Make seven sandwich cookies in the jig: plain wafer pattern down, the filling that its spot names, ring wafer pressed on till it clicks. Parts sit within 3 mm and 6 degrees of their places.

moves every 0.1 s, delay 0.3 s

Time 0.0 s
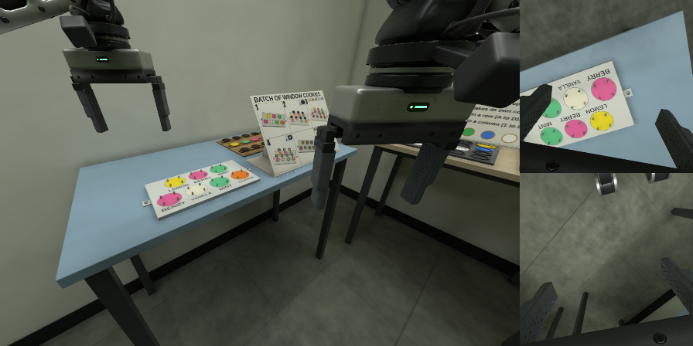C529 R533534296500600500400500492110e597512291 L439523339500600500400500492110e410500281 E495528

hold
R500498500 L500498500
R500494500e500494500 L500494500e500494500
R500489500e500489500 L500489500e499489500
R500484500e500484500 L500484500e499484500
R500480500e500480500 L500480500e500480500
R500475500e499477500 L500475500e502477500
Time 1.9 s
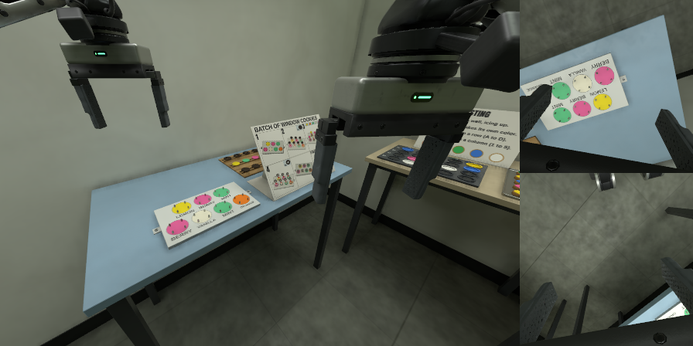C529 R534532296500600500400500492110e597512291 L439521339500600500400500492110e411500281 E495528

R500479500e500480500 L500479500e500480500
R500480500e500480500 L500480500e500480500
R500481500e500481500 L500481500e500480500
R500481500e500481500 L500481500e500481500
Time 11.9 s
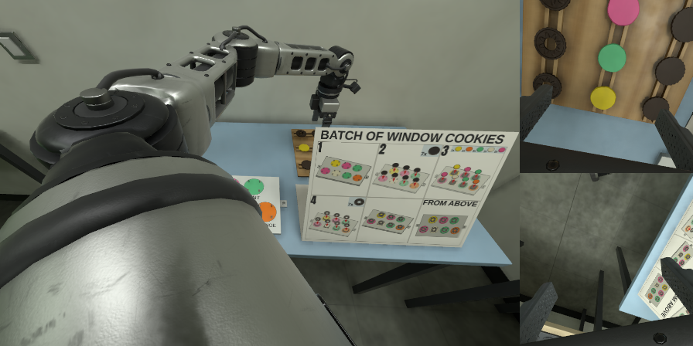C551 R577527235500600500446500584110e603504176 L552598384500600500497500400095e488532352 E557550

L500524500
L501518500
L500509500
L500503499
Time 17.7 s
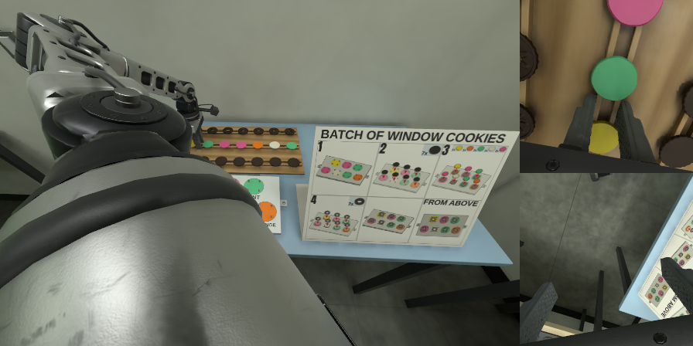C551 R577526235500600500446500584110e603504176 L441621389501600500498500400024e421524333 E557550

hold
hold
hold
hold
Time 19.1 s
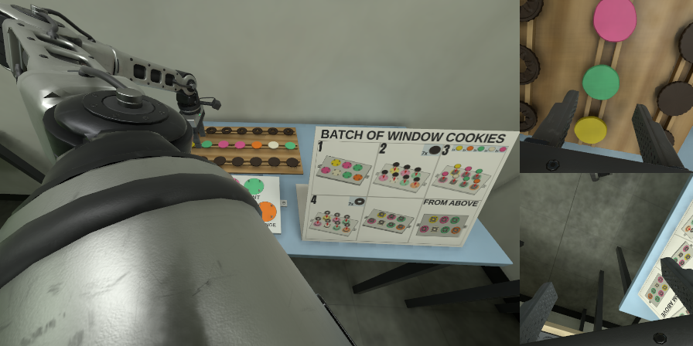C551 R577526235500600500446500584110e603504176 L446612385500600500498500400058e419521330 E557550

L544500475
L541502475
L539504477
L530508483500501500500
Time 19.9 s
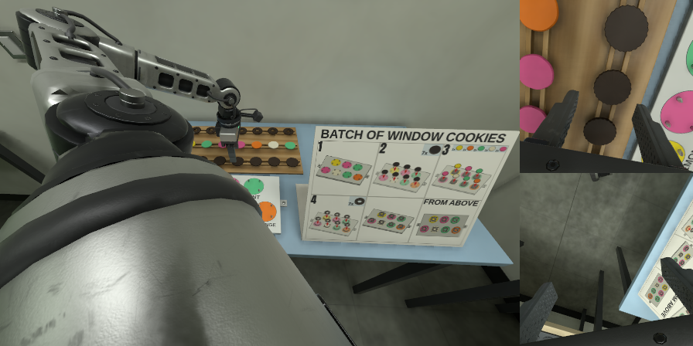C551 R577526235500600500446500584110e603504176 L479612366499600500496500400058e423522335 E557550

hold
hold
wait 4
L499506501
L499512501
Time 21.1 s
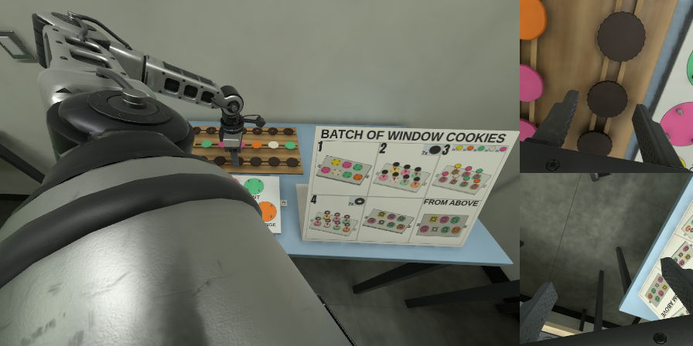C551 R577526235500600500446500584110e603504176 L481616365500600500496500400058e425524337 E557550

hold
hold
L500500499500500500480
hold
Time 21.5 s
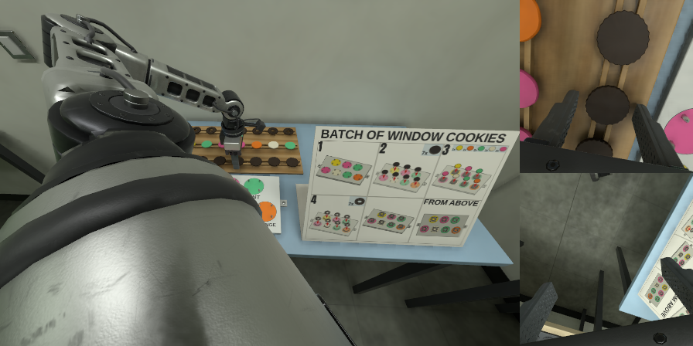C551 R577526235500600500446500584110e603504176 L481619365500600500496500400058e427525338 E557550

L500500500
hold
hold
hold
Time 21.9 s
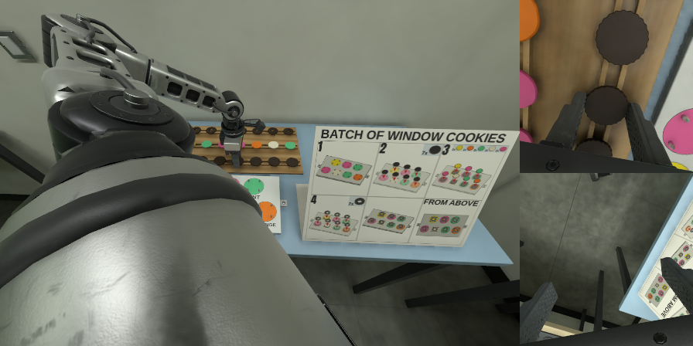C551 R577526235500600500446500584110e603504176 L481619365500600500496500400043e427525338 E557550

L500488496
L498478490
L495477475e481492483
L493483461
L492494454
L491504455499500500500
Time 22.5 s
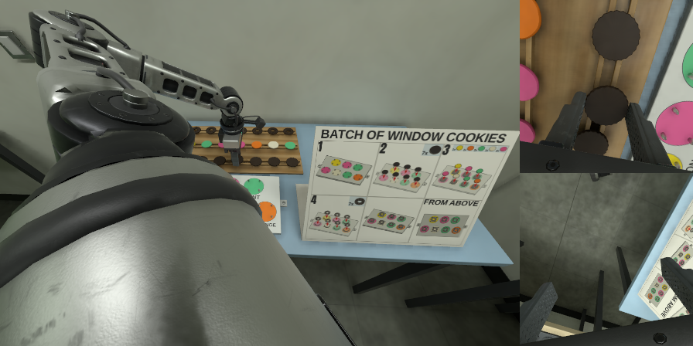C551 R577526235500600500446500584110e603504176 L480614363500600500496500400043e424523336 E557550

L494512467
L497515480
L499511491
hold
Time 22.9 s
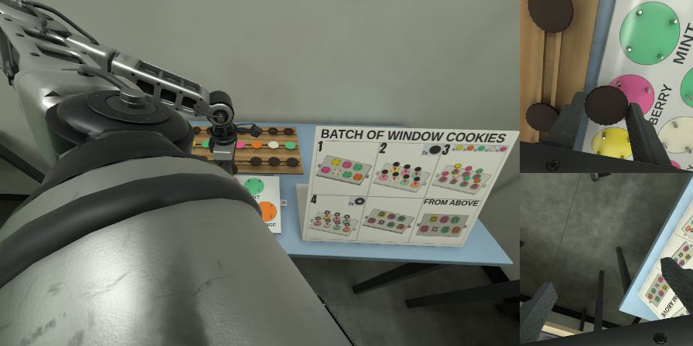C551 R577526235500600500446500584110e603504176 L477611345500600500496500400043e417518328 E557550

hold
hold
L499505500
L499510500
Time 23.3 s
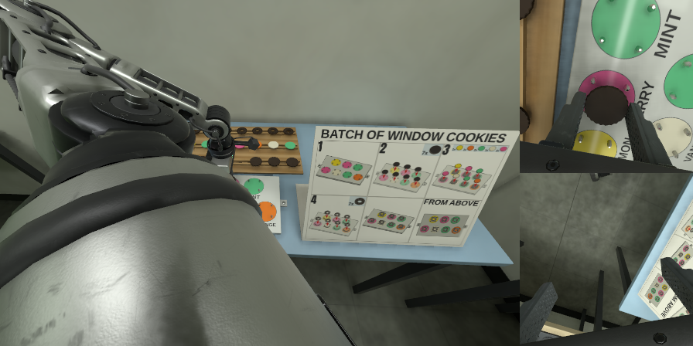C551 R577526235500600500446500584110e603504176 L476615339500600500496500400043e418518329 E557550

L499510500
L500507500
L500506500
L500504500
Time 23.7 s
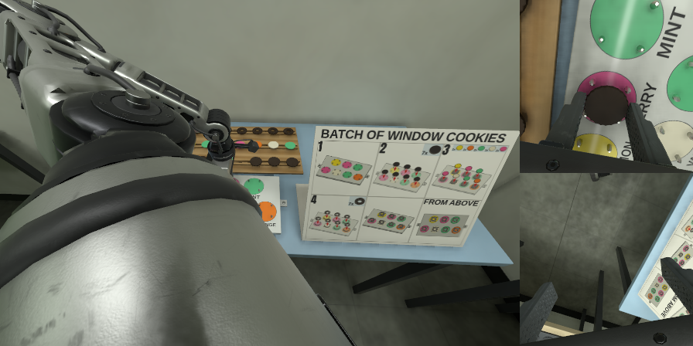C551 R577526235500600500446500584110e603504176 L476618339500600500496500400043e419519330 E557550

L500502500
hold
hold
L500500500500500500515
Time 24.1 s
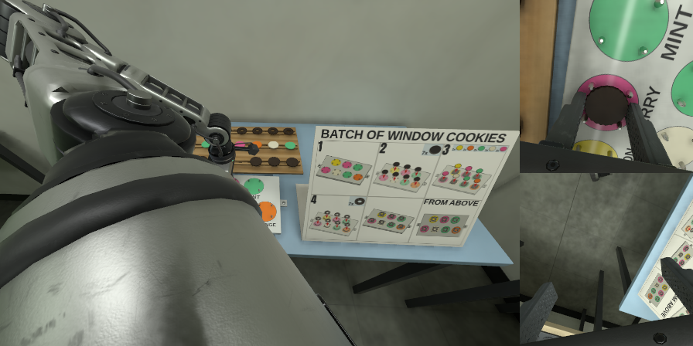C551 R577526235500600500446500584110e603504176 L476620339500600500496500400043e420520331 E557550

hold
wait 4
L498488504
L496476510
L490475524e486493484
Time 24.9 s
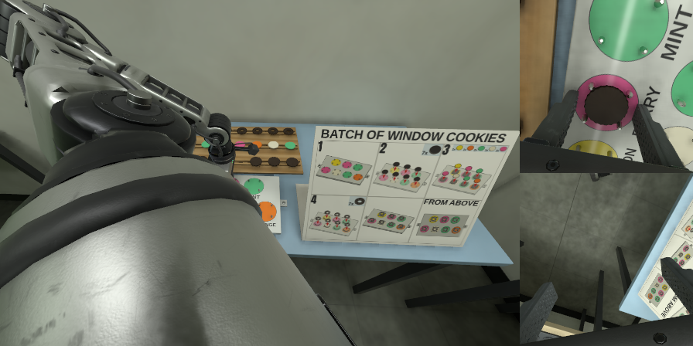C551 R577526235500600500446500584110e603504176 L476620339500600500496500400058e420520331 E557550

L484481538e490496488
L480491545e496500495
L480500546
L485507536
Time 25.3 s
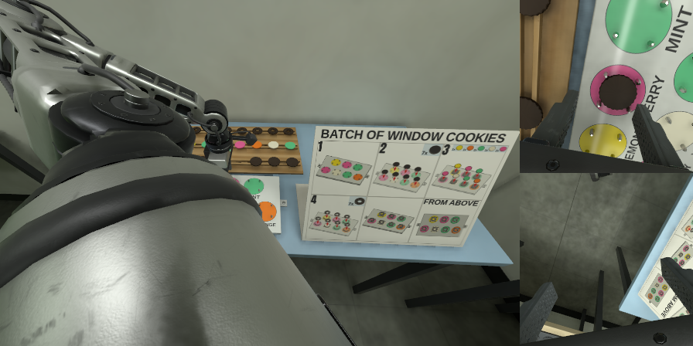C551 R577526235500600500446500584110e603504177 L473612345500600500496500400058e416517327 E557550

L490510524
L494507512
hold
hold
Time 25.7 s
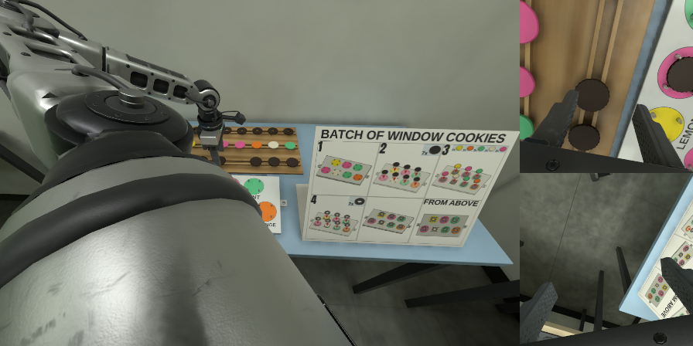C551 R577526235500600500446500584110e603504176 L466611363500600499496499400058e416518327 E557550

hold
hold
hold
L500507500
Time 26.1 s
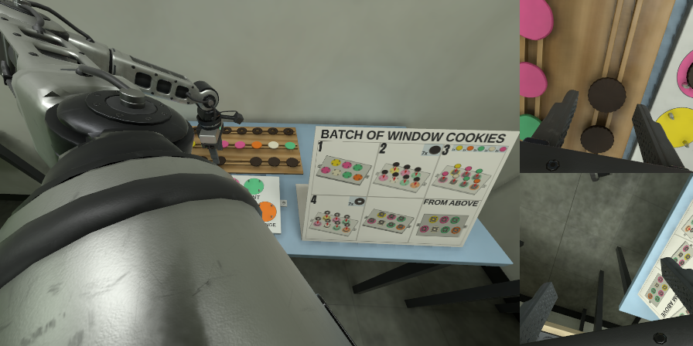C551 R577526235500600500446500584110e603504176 L464613366500600500496500400058e417519328 E557550

L500513500
L501513500
L500510500
L500507500
L500504500
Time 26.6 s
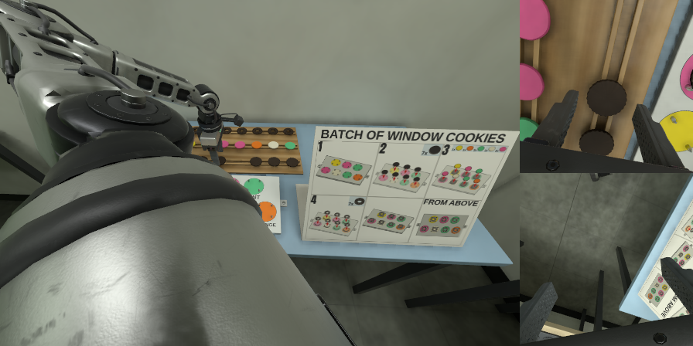C551 R577526235500600500446500584110e603504176 L464616366500600500496500400058e418519329 E557550

hold
hold
L500500500500500500480
hold
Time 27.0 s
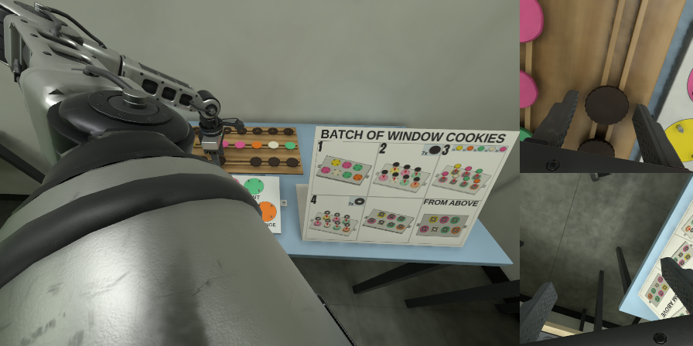C551 R577526235500600500446500584110e603504176 L464619366500600500496500400058e419520331 E557550

hold
hold
hold
L500500500500500500494
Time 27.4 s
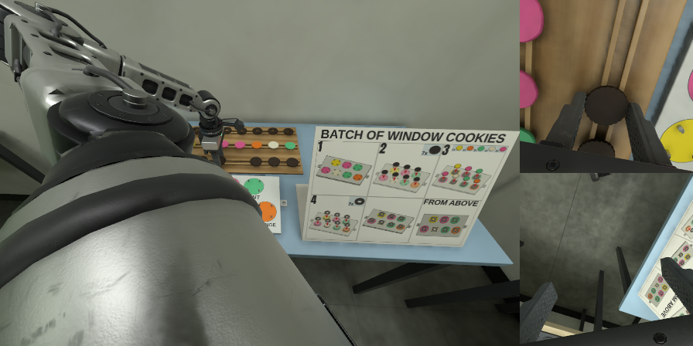C551 R577526235500600500446500584110e603504176 L464619366500600500496500400043e419520331 E557550

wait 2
L504488496
L511477491
L523477480
L534484470e501504502
L539492466
L541498465
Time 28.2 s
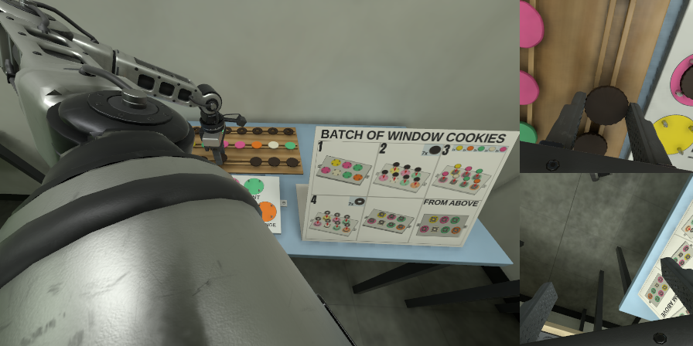C551 R577526235500600500446500584110e603504176 L468613363500600500496500400043e418519329 E557550

L540503464
L538507467
L528512475
L517515485
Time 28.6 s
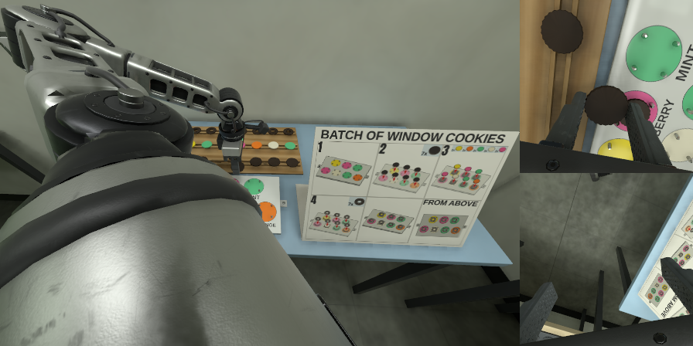C551 R577526235500600500446500584110e603504176 L485610348500600500496500400043e421521333 E557550

L508511493
hold
L500500500
hold
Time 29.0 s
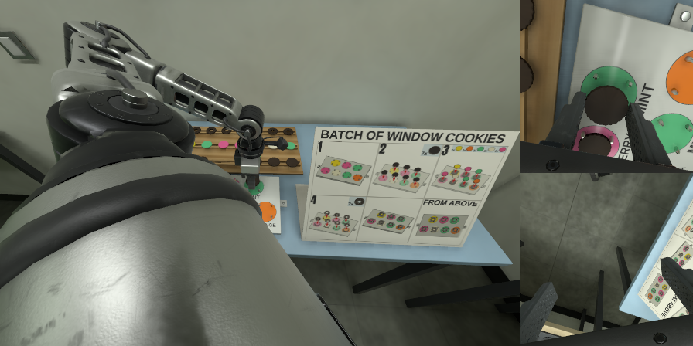C551 R577526235500600500446500584110e603504176 L495615338500600500496500400043e431527341 E557550

L500500500
L500505500
L500509500
L500509500
L500508500
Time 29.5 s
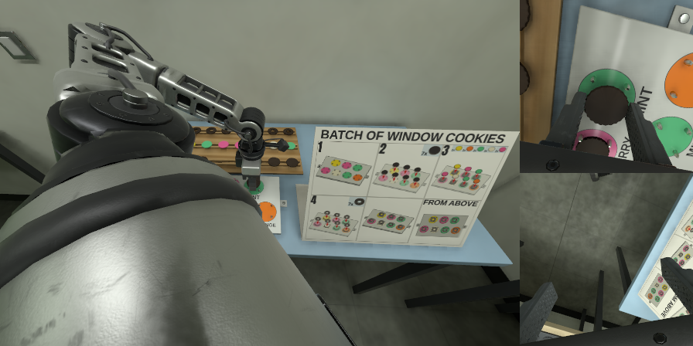C551 R577526235500600500446500584110e603504176 L496616338500600500496500400043e432528341 E557550

L500506500
L500504500
hold
L500501500
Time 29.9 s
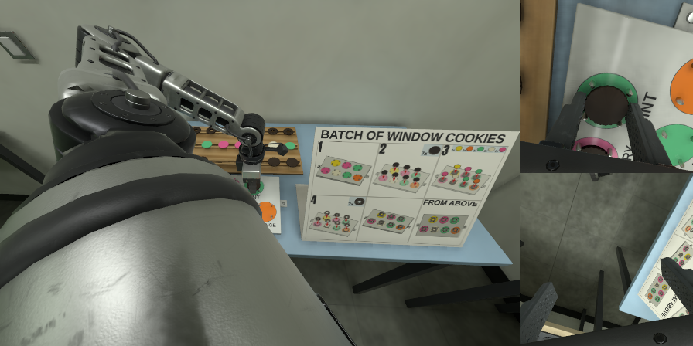C551 R577526235500600500446500584110e603504176 L496620338500600500496500400043e433529342 E557550

hold
hold
L500501500500500500515
hold
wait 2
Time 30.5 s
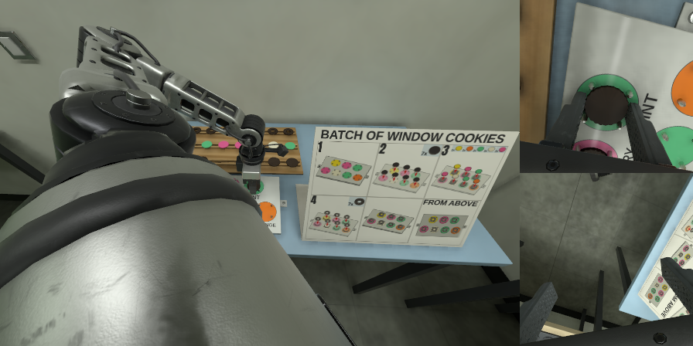C551 R577526235500600500446500584110e603504176 L496620338500600500496500400044e433529343 E557550

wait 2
L500489504
L501477509
L502475523
L502480537
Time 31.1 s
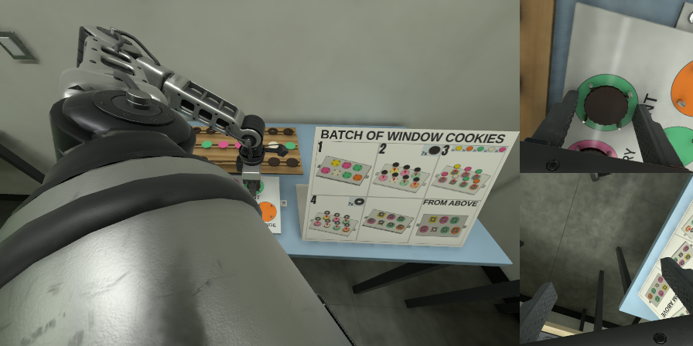C551 R577526235500600500446500584110e603504176 L496620338500600500496500400058e433529343 E557550

L503490546
L503499546
L502506536
L501510524
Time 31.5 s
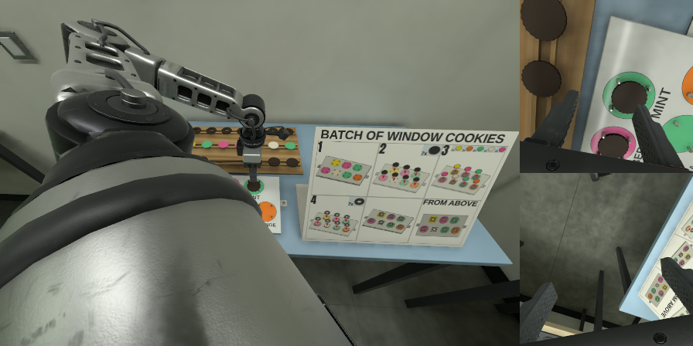C551 R577526235500600500446500584110e603504176 L496611348500600500496500400058e431527341 E557550

L500508512
hold
L500500500
hold
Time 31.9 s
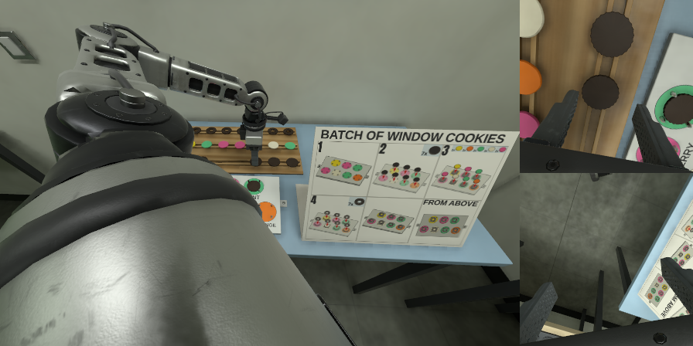C551 R577526235500600500446500584110e603504176 L497612364500600499496499400058e435529343 E557550

hold
hold
L500507500
L500513500
L500513500
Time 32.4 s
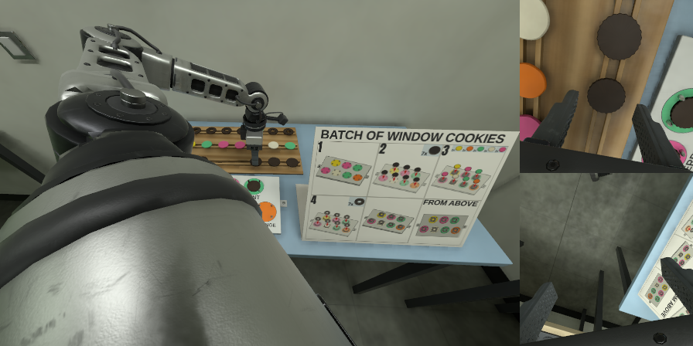C551 R577526235500600500446500584110e603504176 L497613365500600500496500400058e435529344 E557550

L500509500
L500506500
L500504500
hold
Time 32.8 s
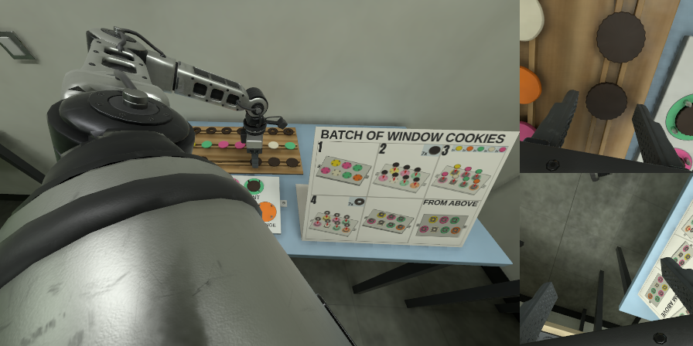C551 R577526235500600500446500584110e603504176 L497617365500600499496499400058e436530344 E557550

hold
L500500500500500500480
hold
hold
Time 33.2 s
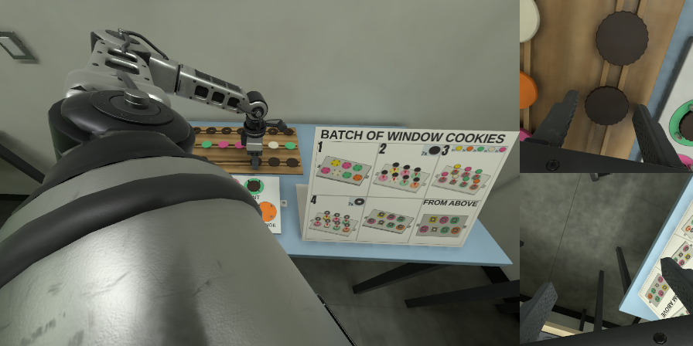C551 R577526235500600500446500584110e603504176 L497619365500600500496500400058e437531345 E557550

hold
L500500500500500500494
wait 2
L496489498
L490479494
L478478487
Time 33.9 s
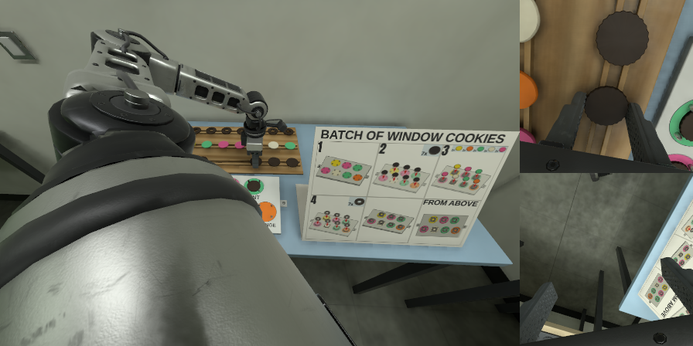C551 R577526235500600500446500584110e603504176 L497619365500600500496500400043e437531345 E557550

L467483480e469484478
L460490476e464483471
L457496474e467483468
L456500473
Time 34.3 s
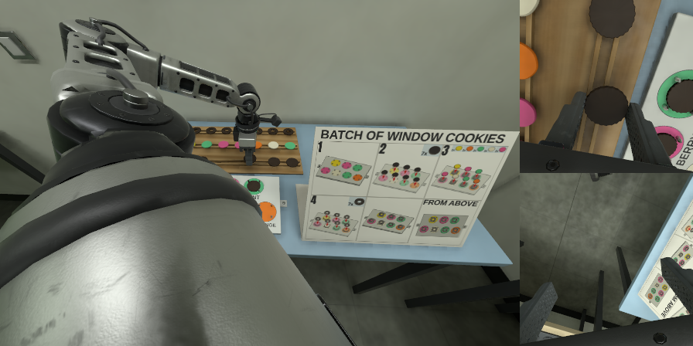C551 R577526235500600500446500584110e603504176 L490611361500600500496500400043e431526341 E557550

L457501474
L458504475
L461507476e484484470
L471512483
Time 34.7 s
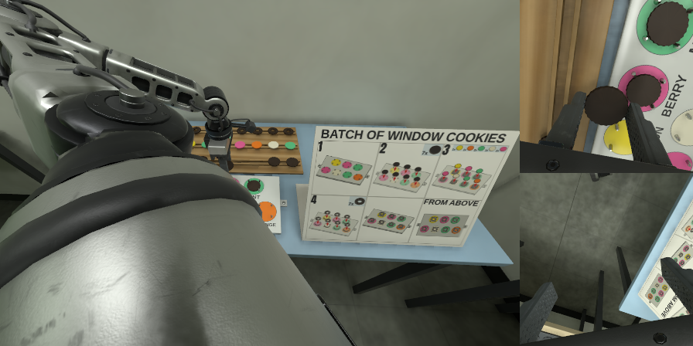C551 R577526235500600500446500584110e603504176 L471610349500600500496500400043e416518327 E557550

L483514490
L492510496
hold
hold
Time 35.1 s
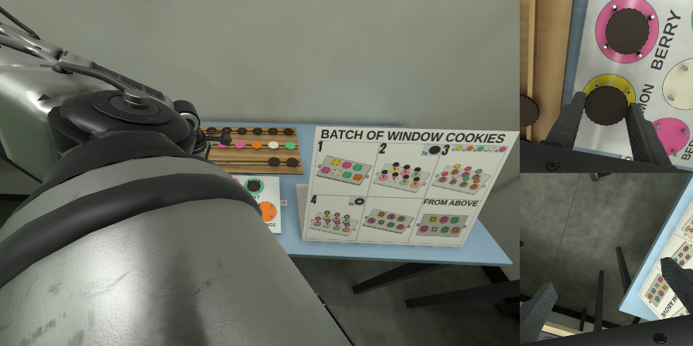C551 R577526235500600500446500584110e603504177 L457614341500600500496500400043e409511315 E557550

hold
L501505500
L501509500
L501510500
L500508500
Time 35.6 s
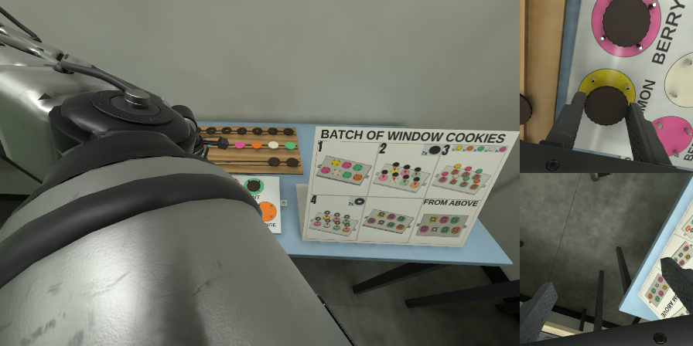C551 R577526235500600500446500584110e603504176 L456615340500600500496500400043e409511315 E557550

L500506500
L500504500
L500502500
hold
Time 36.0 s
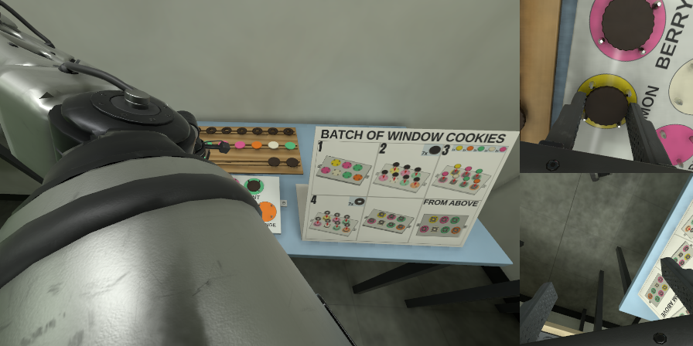C551 R577526235500600500446500584110e603504176 L456619340500600500496500400043e411513318 E557550

hold
L500501500500500500515
hold
hold
hold
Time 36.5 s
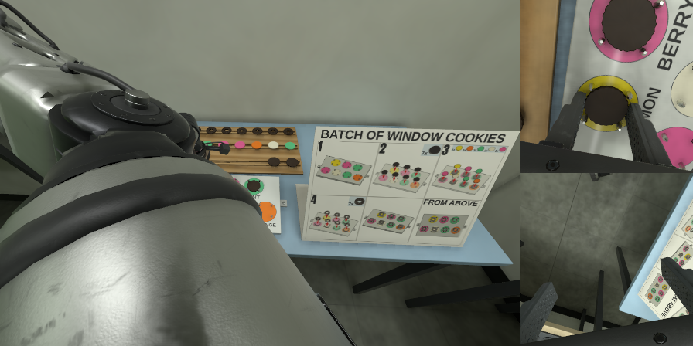C551 R577526235500600500446500584110e603504176 L456620340500600500496500400043e411513319 E557550

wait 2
L501489504
L503477510
L507475524e497500496
L512481538
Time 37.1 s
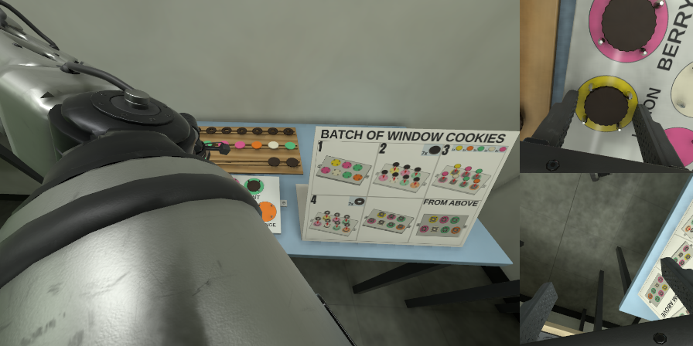C551 R577526235500600500446500584110e603504176 L456620340500600500496500400058e411513319 E557550

L515489547
L515496550
L515499549
L514500546
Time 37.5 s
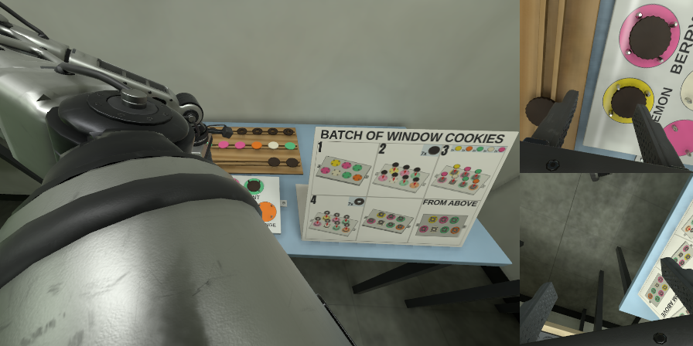C551 R577526235500600500446500584110e603504177 L459611350500600500496500400058e411513318 E557550

L511500538
L508500528
L504500514
L501500504
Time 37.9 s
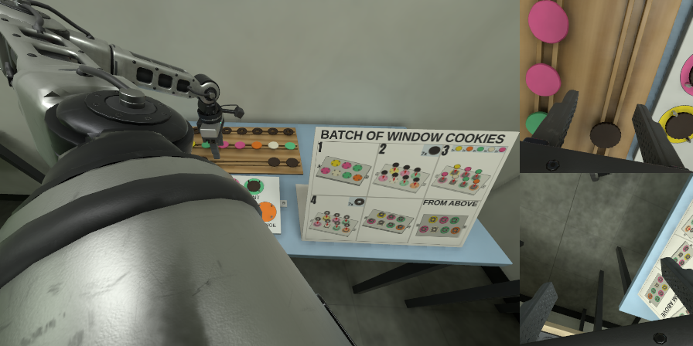C551 R577526235500600500446500584110e603504176 L465610371500600499496499400058e419520330 E557550

hold
L500500500
B498500500
B490500500
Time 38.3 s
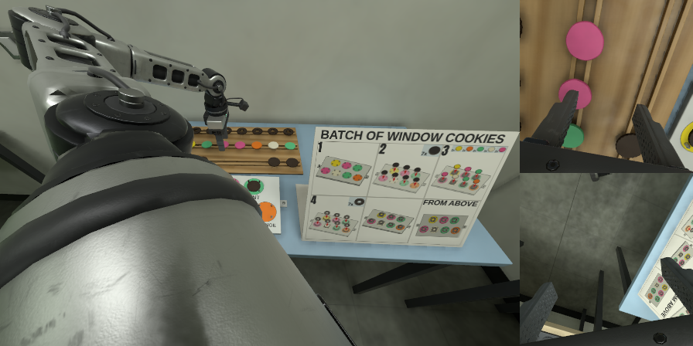C551 R577526235500600500446500584110e603504176 L468610379500600499496499400058e422522334 E557550

B476500500
B461500500
B454500500
B456500501
B467500501
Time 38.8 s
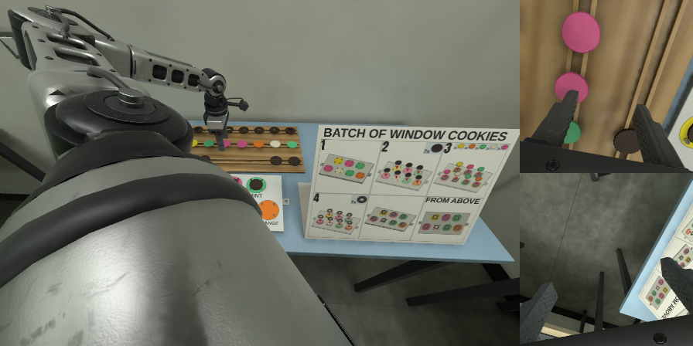C551 R577527235500600500446500584110e602504176 L467610379500600499496499400058e421522333 E557550

B483500500
hold
hold
hold
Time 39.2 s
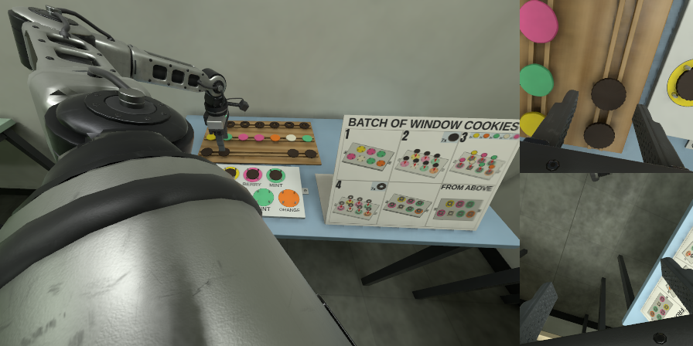C551 R577526235500600500446500584110e604504177 L468610379500600500496500400058e423522334 E557550

hold
hold
hold
L501510500
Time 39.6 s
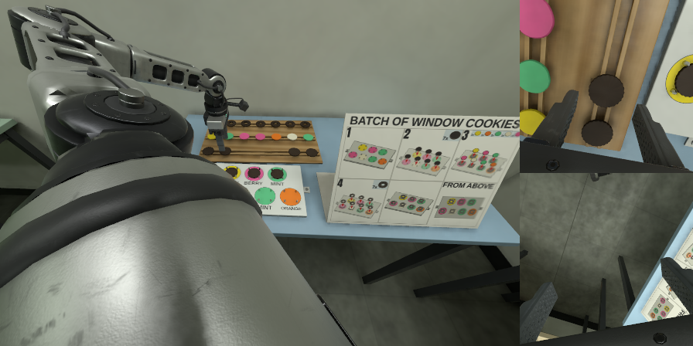C551 R577526235500600500446500584110e603504176 L468610379500600500496500400058e422522334 E557550

L501520500
L501521501
L500515501
L500510500
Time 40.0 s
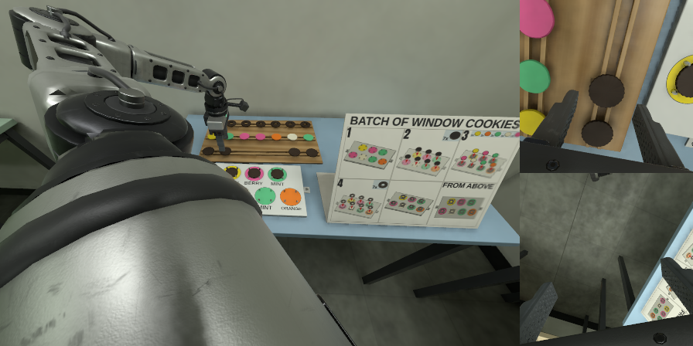C551 R577526235500600500446500584110e603504176 L468611379500600500496500400058e423522335 E557550

L500506500
hold
hold
L500500500500500500480
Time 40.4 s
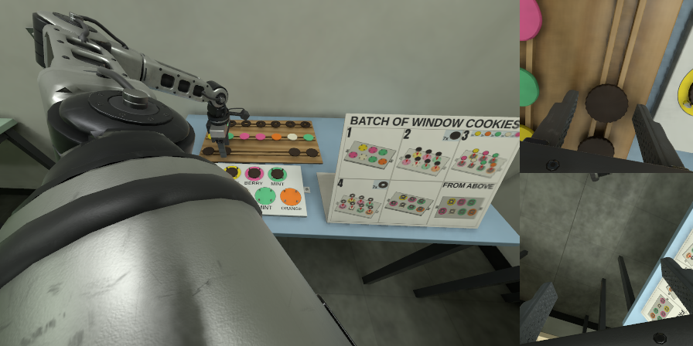C551 R577526235500600500446500584110e603504176 L468619379500600499496499400058e425524337 E557550

hold
hold
hold
L500500499500500500494
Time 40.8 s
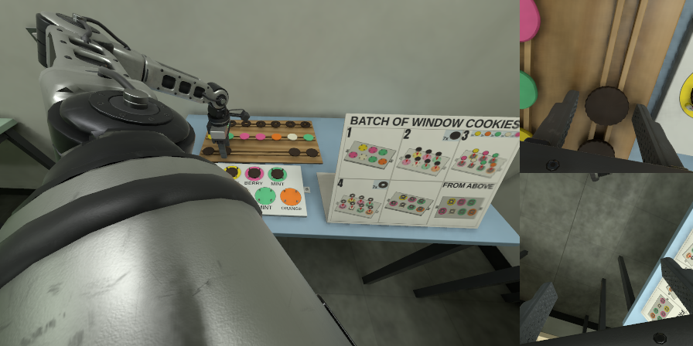C551 R577526235500600500446500584110e603504176 L468619379500600500496500400044e426524337 E557550

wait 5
L501500501
hold
hold
hold
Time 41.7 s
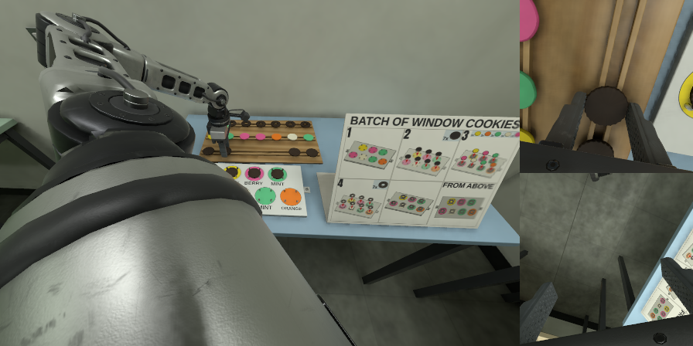C551 R577526235500600500446500584110e603504176 L468619379500600500496500400043e426524337 E557550

L503489496
L507478490
L516477478
L525483466
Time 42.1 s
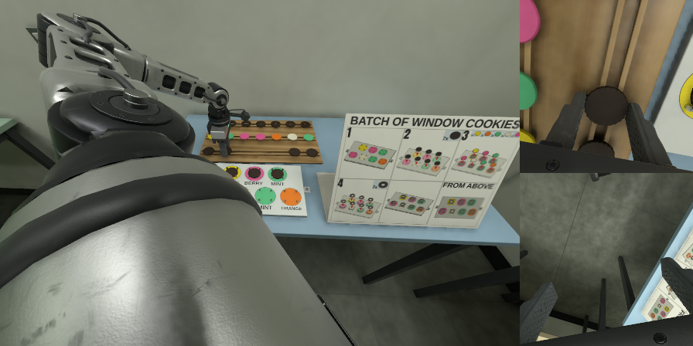C551 R577526235500600500446500584110e603504176 L468619379500600499496499400043e426524337 E557550

L530491460
L531497459500500500500
L531500458
L531501458
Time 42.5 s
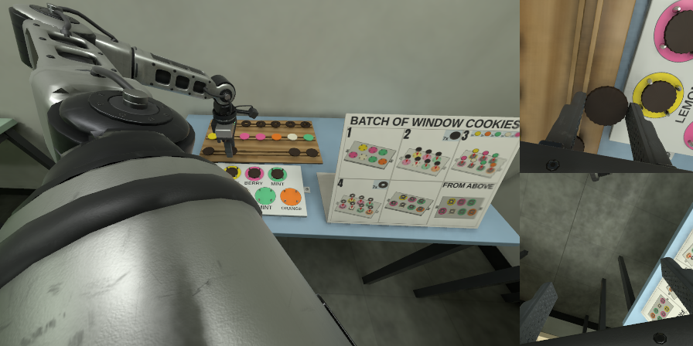C551 R577526235500600500446500584110e603504176 L477610368500600500496500400043e423521334 E557550

L532501458
L532501458
L531503459
L528507462
